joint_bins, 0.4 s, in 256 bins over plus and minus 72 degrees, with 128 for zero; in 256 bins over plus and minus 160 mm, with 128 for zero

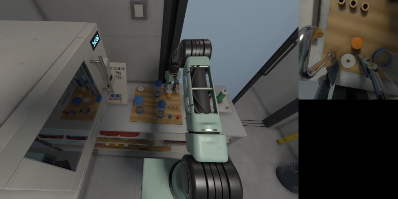R joints -2 65 -2 67 2 48 -28, 651 10 37, -1 0 -100, -46 89 0, 60. Torso joints 392. Base. Camera -6 139 761, 61 3 -79, 5 -100 0

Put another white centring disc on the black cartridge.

128 130 128 127 128 127 128 111 128 128 128 128
